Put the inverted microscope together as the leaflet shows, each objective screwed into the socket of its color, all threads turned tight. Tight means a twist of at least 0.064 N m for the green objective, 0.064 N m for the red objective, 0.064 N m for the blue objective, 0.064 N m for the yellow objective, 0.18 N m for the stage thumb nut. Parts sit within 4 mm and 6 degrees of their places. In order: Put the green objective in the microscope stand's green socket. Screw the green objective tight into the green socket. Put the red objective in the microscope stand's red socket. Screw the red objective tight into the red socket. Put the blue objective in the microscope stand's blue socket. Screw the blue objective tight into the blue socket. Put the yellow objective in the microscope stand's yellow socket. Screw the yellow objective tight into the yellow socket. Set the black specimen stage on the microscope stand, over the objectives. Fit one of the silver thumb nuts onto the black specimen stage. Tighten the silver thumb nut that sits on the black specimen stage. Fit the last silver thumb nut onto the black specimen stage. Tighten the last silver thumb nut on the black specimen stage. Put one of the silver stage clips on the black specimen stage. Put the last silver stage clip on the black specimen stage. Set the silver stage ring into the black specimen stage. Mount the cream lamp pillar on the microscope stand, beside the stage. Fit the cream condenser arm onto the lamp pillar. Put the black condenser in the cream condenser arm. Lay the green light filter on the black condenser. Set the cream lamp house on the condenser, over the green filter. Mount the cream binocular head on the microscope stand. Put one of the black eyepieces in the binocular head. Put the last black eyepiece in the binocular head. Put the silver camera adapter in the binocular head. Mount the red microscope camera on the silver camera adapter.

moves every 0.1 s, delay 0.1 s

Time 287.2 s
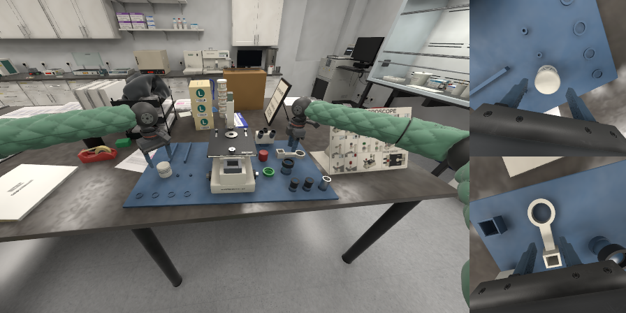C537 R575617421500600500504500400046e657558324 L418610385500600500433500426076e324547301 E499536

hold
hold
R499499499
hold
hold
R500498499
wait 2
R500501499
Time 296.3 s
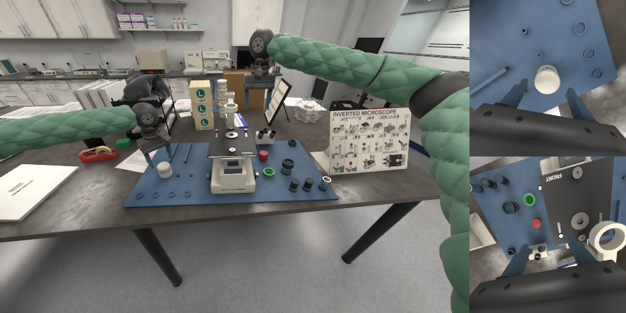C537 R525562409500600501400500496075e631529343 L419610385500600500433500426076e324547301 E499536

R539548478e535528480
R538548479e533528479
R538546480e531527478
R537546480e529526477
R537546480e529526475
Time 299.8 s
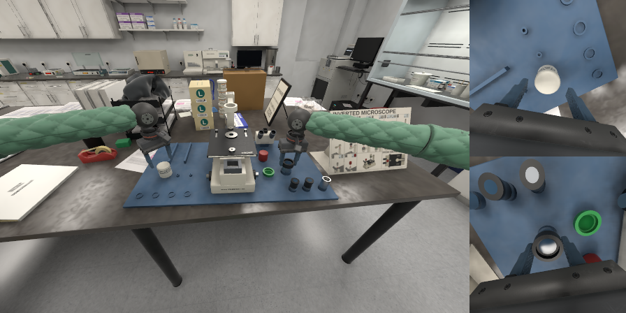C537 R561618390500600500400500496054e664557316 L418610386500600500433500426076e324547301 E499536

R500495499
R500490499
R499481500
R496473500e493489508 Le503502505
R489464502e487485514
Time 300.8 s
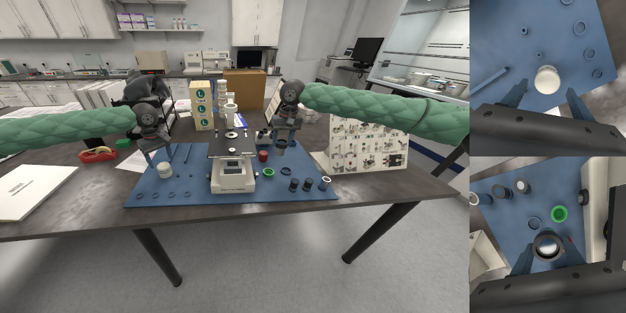C537 R546587395500600500400500496054e653543327 L418611385500600500433500426076e324546301 E499536

R464449510501500500500
R465451510
R464450510e462476525
R466451510501500500500e462474522
R466450509e460475521
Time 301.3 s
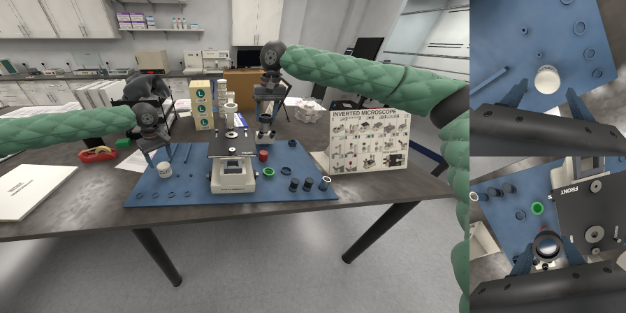C537 R529564400500600501400500496054e640533337 L419611385500600500433500426076e324546301 E499536

R464450510e457477521
R463457511501500500500e456480520
R461464511e453482520
R460476511e455487518
R462485511
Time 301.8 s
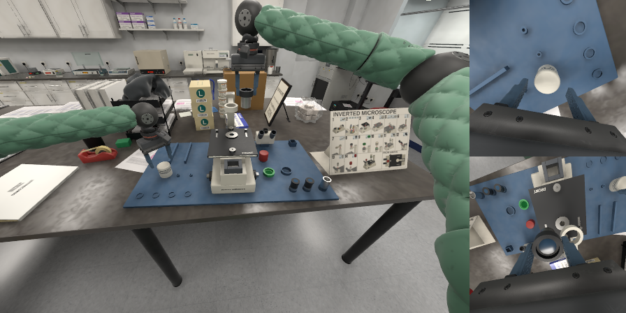C537 R506541407500600502400500496054e615517348 L419611385500600500433500426076e325546301 E499536

R470494509
R479498506
R491500502501500501500
R498499499
R502498498501500500500
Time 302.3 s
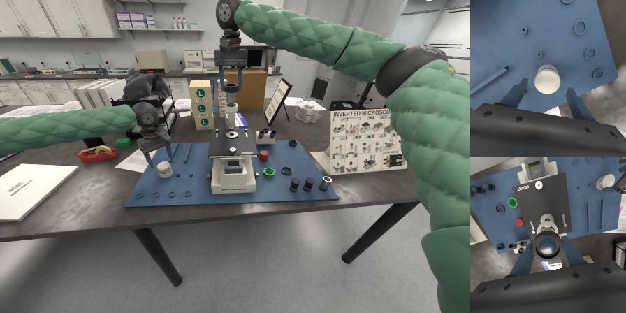C537 R496541411500600502400500496054e606516351 L419610385500600500433500426076e325546301 E499536

hold
hold
R500499499
R501500499
R502502499
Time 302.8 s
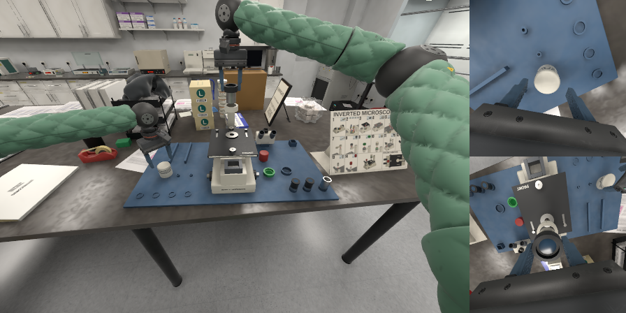C537 R496541411500600503400500496054e605516352 L419611385500600500433500426076e325546301 E499536

R502503498
R501505498
R501507499
R501510499
R501511499
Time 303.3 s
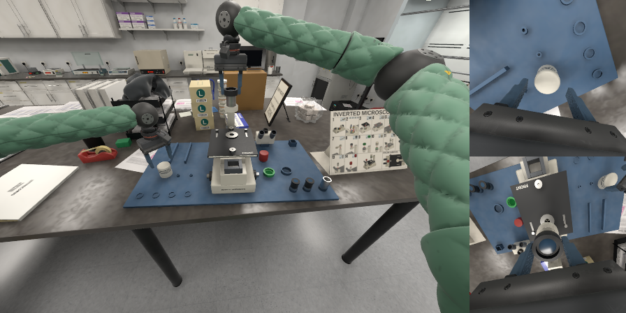C537 R496545411500600503400500496054e606519352 L419610385500600500433500426076e325546301 E499536

R501513499
R501514499e496509504
R501513499e497507503
R501511499
R501508498
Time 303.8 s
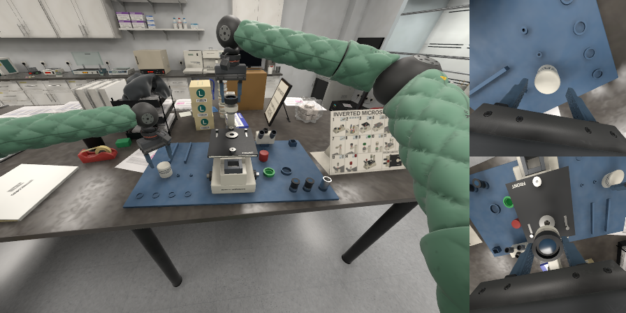C537 R496553411500600503400500496054e607522353 L419610385500600500433500426076e325546301 E499536

R501505499
hold
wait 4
R502499498
R503499498
hold
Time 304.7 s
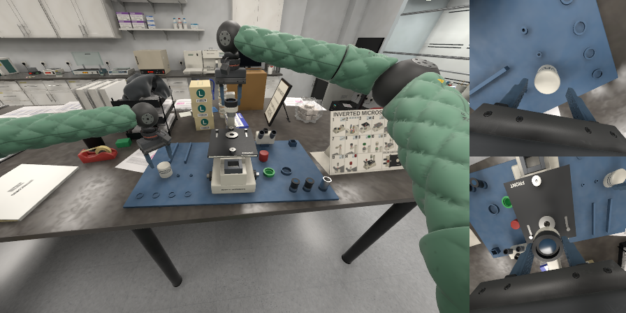C537 R496555411500600503400500496054e608523353 L419611385500600500433500426076e325546301 E499536

hold
hold
R501499499500500500520
hold
hold
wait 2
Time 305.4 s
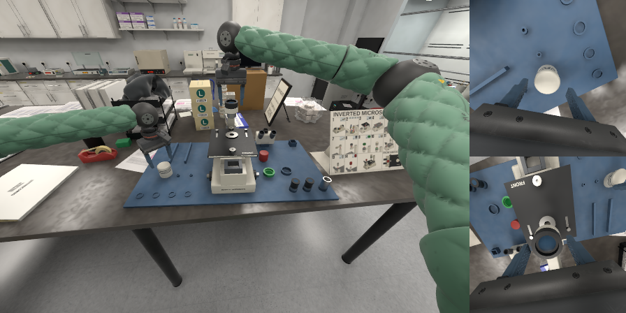C537 R496555411500600503400500496074e608523353 L419611385500600500433500426076e325546301 E499536

hold
R501496498
R501493498
R502488498500499500500
R505483496500498500500
R511481492500494500500
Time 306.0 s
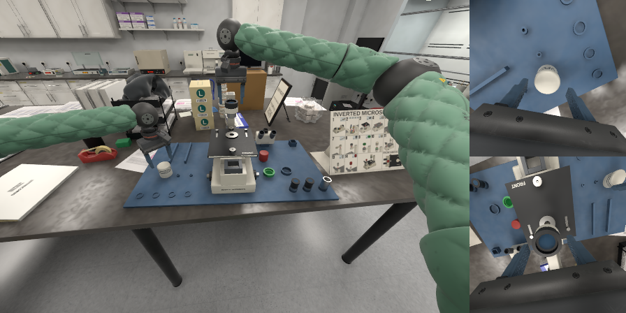C537 R496553411500600503400500496074e608522353 L419611385500600500433500426076e325546301 E499536

R520483487499487500500
R529493483499481500500
R537507479500476500500e531514490
R539523478499475500500e534521489
R536534479499477499500e532528490
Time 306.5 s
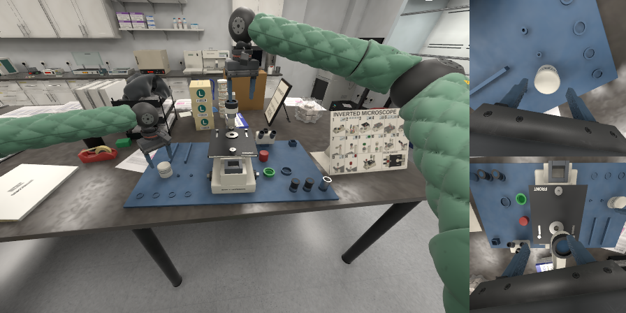C537 R508549404500600502405500469074e619523348 L419611385500600500433500426076e325546301 E499536

R531543482499479499500e529532491
R529548483499480500500e529532489
R528549483499481500500
R529551483499481499500
R526550485500483500500
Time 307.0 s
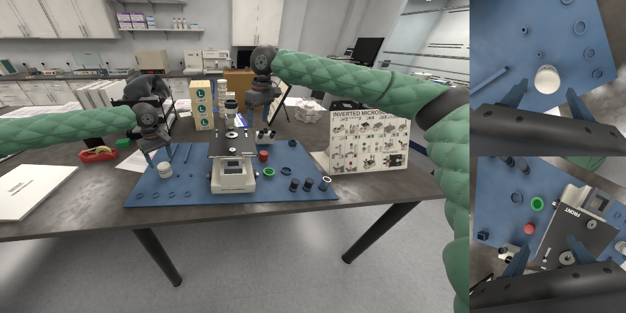C537 R524572394500600501424500435074e637537340 L419611385500600500433500426076e324546301 E499536

R524553486500485500500e521529487
R521553488499487500500e518527488
R518555489499489500500e514529490
R514552491500491500500e510527493
R512548493500492500500e507524494 Le504501506
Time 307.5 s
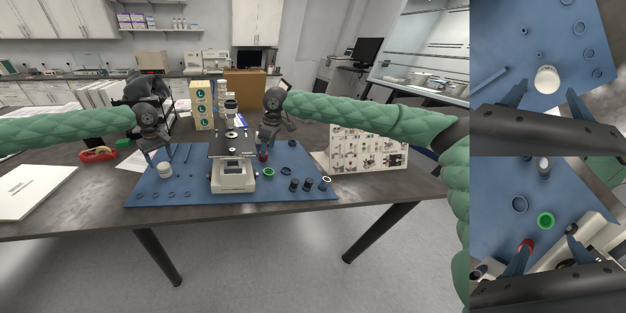C537 R536601388500600500445500417074e649552332 L419610385500600500433500426076e324546301 E499536

R509540494500494500500
R507528495500496500500
R504515497
R502506498500499500500
hold
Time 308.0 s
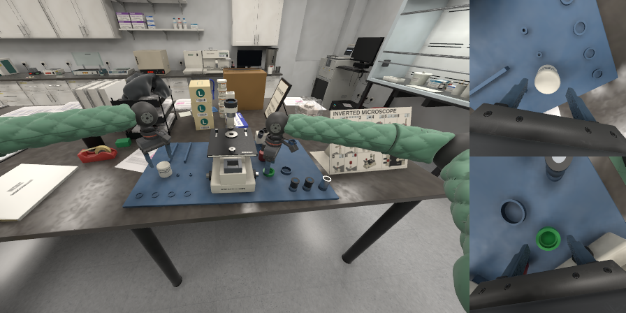C537 R540620385500600500453500412074e653560329 L418610385500600500433500426076e324546301 E499536

hold
hold
hold
R501502499
R500505499
R500509499
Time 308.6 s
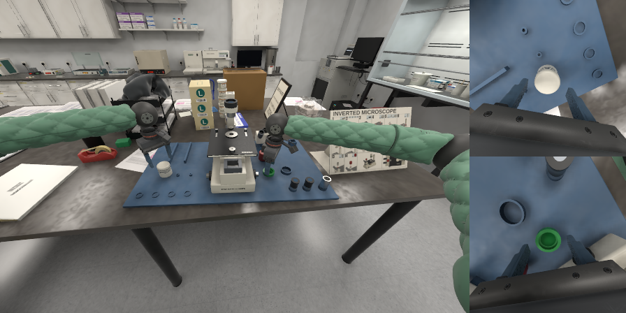C537 R540621386500600500453500412074e653561329 L419610385500600500433500426076e324546301 E499536

R500512499
R500512498
R501509498500500500460
R501504499500500500460
R501500499500500500460
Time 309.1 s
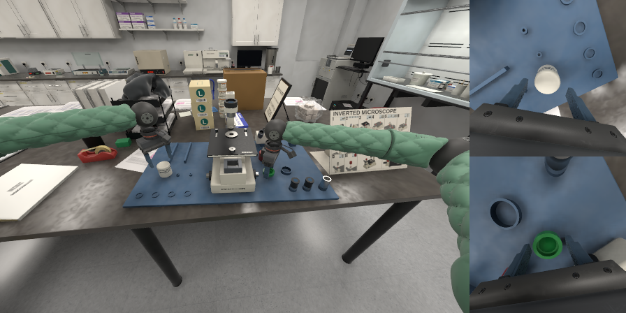C537 R540627385500600499453500412054e652564329 L419610385500600500433500426076e324546301 E499536

R500498499501500500490
R501498499501500500490
R501494499500500500490
R500488499
R499476500e495490505
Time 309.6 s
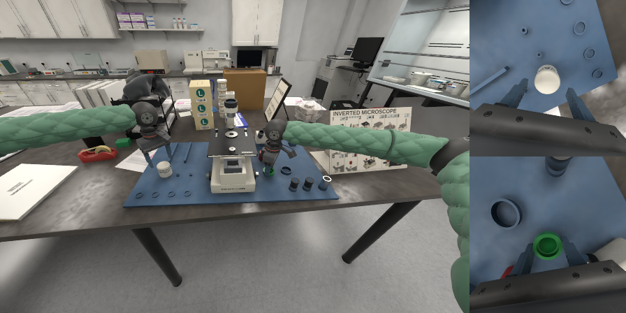C537 R540625385500600500453500412053e652564329 L419610385500600500433500426076e324546301 E499536

R498464501e494484506
R495452502e492481509 Le503506506
R491444504e489479510 Le503509506
R487440506501500500500e485475513
R483438508
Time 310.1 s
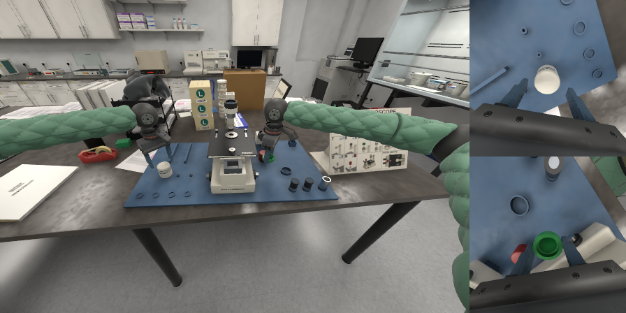C537 R535600388500600501453501412053e649552332 L419611385500600500433500426076e324548301 E499536

R481441509
R479442511
R477442512501500501500e470473519
R475443513502500501500e469472518
R475444513e466473518
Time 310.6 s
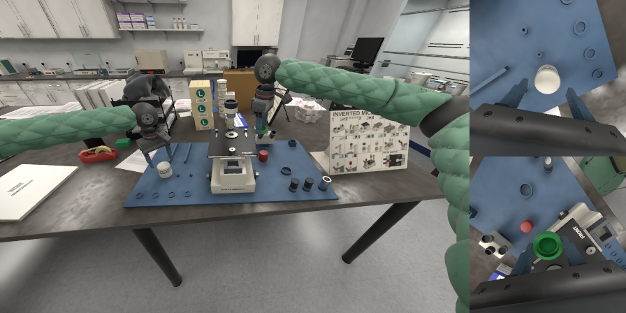C537 R524569394500600502453501412053e637537340 L419611385500600500433500426076e324548301 E499536

R473444513501500500500e463473518
R470449515502500500500
R466458518e458471516
R463473520502500500500e457468513
R463484519e458478513
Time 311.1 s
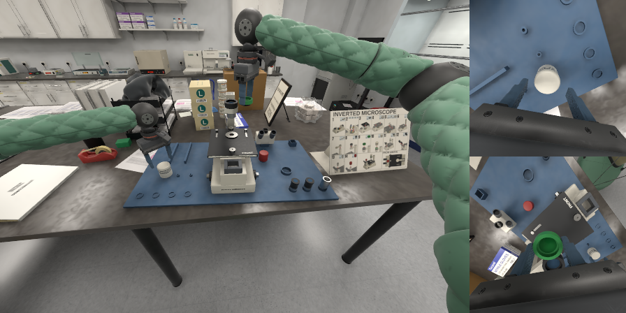C537 R506546404500600504454503412053e617520348 L419611385500600500433500426076e324548301 E499536

R470494515502500500500 Le503499505
R480500511
R491501505
R499500501501500501500
hold
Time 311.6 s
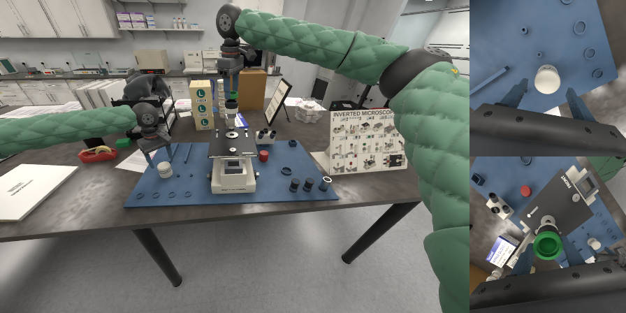C537 R497546409500600505454505412053e608517351 L419611385500600500433500426076e325547301 E499536

hold
hold
hold
R501500498
R502500498
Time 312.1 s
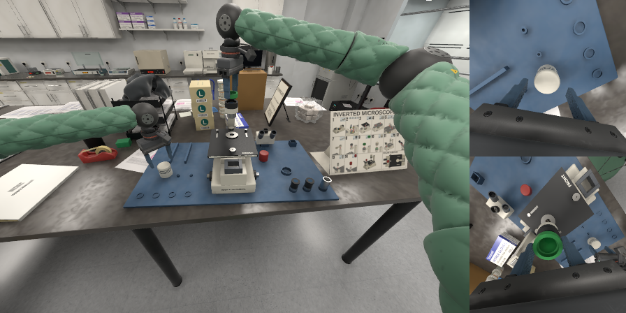C537 R496546409500600506454505412053e608517351 L419611385500600500433500426076e325547301 E499536

R502501498
R502502498
R501504498
R501505498
R501506499
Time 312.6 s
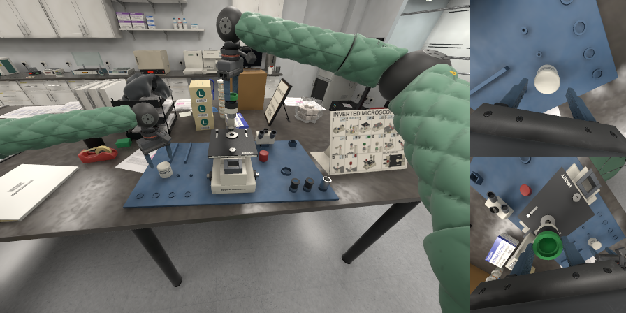C537 R496548409500600506454505412053e608518351 L419611385500600500433500426076e325547301 E499536

R501506499
R501504499
R502502499
R502500499
hold
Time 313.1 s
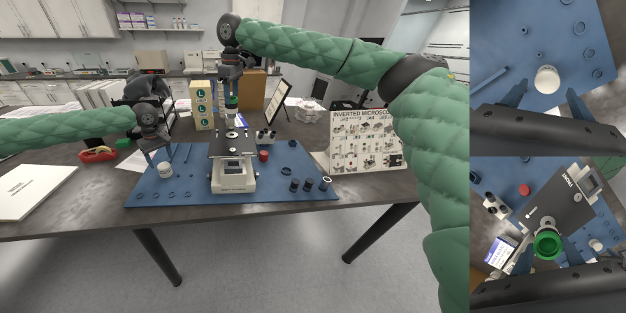C537 R497551409500600506454505412053e609520352 L419611385500600500433500426076e325547301 E499536

hold
R501500499500500500521
hold
hold
hold
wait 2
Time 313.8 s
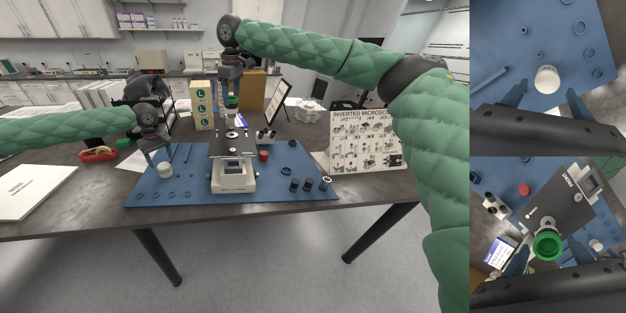C537 R497551409500600506454505412074e609520352 L419611385500600500433500426076e325547301 E499536

R501496498
R501492498
R502487499
R505481500500499500500
R511479506500497499500
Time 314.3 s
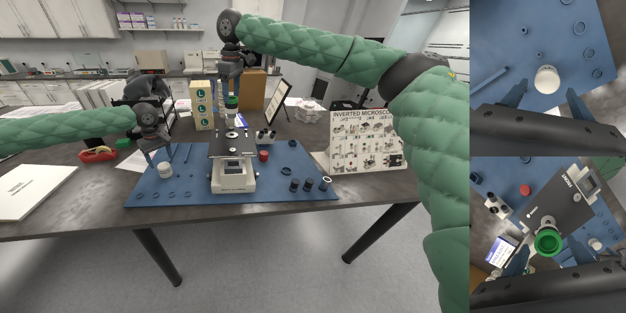C537 R497546409500600506454505411074e609518351 L419611385500600500433500426076e325547301 E499536

R520480514499494499500e498496499
R529488523499492500500e503502499
R537501529499489500500e508511500
R539517531499488500500e508519503
R536529530499489500500e507523504
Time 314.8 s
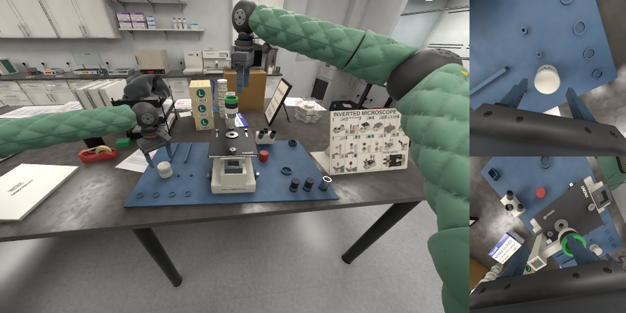C537 R510543420500600504467504406074e612518350 L419610385500600500433500426076e325547301 E499536

R533539528499490499500e507526504
R530544525500491499500e507529504
R530546523500491500500e507531504
R530547523499491500500e504530504
R530547524499491500500e502529504
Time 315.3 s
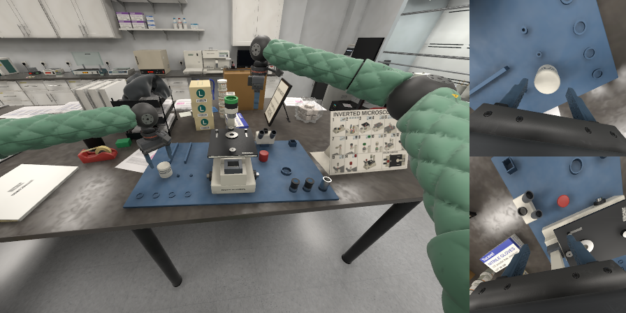C537 R527566435500600502485502401074e619531349 L419611385500600500433500426076e324547301 E499536

R530549524500491500500e501528504
R528546523500492500500e497525505
R526541520500492500500
R521533517500493500500
R516523512500496500500
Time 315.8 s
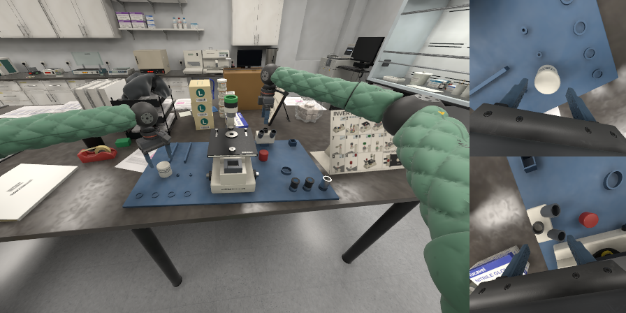C537 R541590447500600500501500400074e623542349 L419610385500600500433500426076e324547301 E499536

R509513506500498500500
R505505501
hold
R501498499
hold
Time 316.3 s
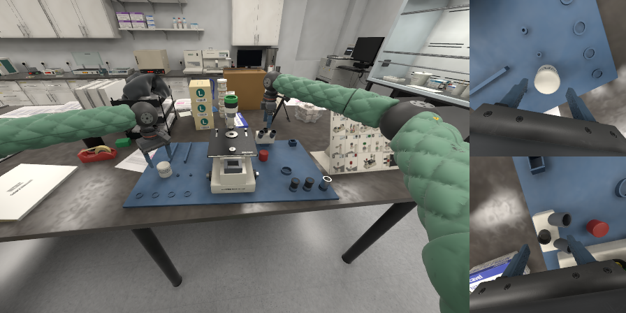C537 R545596450500600500504500400074e623547350 L419610385500600500433500426076e324547301 E499536

hold
L501500499
L501503499
L502507499
L502511499
L502514499
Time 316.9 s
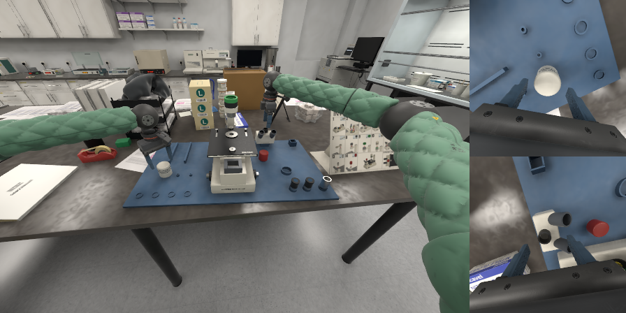C537 R544595450500600500504500400074e623547350 L419613385500600500433500426076e324548301 E499536

L501516499e505504508
L501515499
L501511499
L501508499
L501505499500500500460
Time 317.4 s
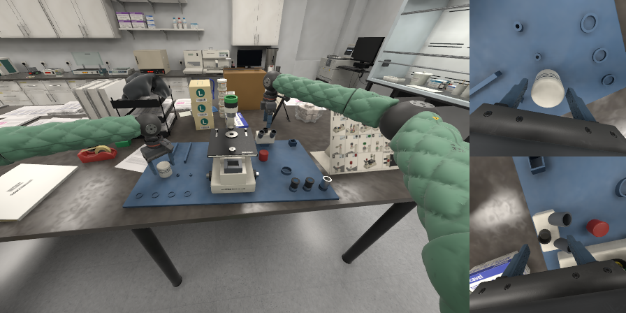C537 R545595450500600500504500400074e623547350 L419621385500600500433500426076e325550302 E499536

L501502499500500500460
L501500499500500500460
L501499499500500500460
L501498499500500500490
L501498499500500500490
L501498499500500500490
L502494499
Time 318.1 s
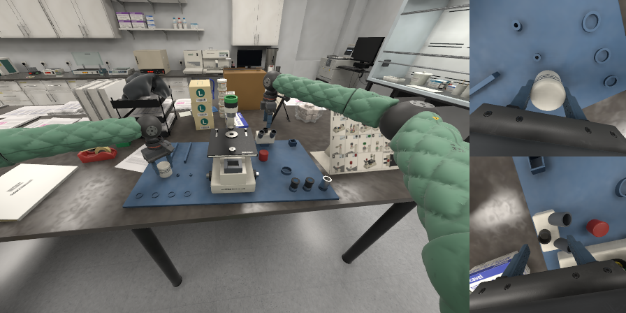C537 R545595450500600500504500400074e623546350 L419622385500600500433500426054e325550302 E499536

L504489500
L511478502501500500500
L518467504
L527456506e518483524
L533450509
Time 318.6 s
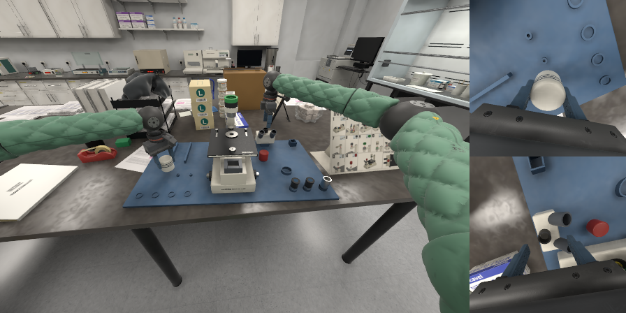C537 R545595450500600500504500400074e623546350 L424612387500600500433501426054e327548304 E499536

L538447511501500500500
L539448511
L539447510501500500500e531477532
L539448510e533474531
L540447510502500500500
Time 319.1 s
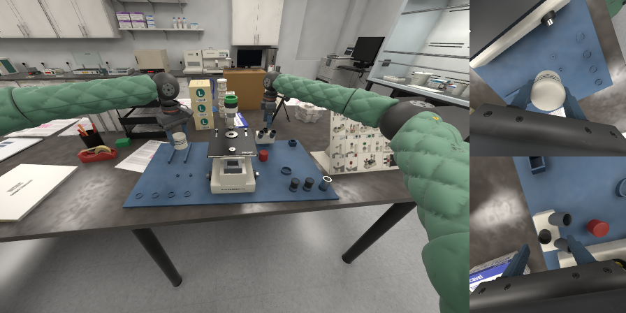C537 R544596450500600500504500400074e623547349 L446583393500600502433501426054e342533320 E499536

L539448510
L539447511
L539447511501500500500e540474526
L538449510e540473523
L539448510502500500500
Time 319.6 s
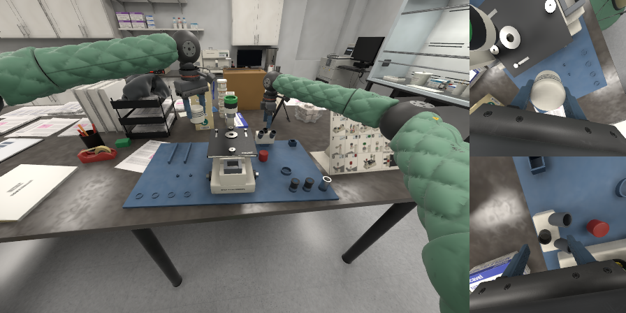C537 R544596450500600500504500400074e623547349 L464558399500600503433502426054e355522330 E499536

L541452511
L542458512
L542470512501500500500e546485521
L541482511502500500500e543490519
L534491509e537496517
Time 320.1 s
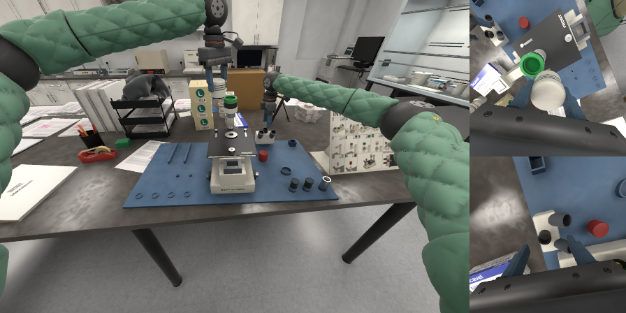C537 R544596450500600500504500400074e622547349 L486538405500600505433503426054e377508339 E499536

L523497506
L511499502
L502499499
hold
hold
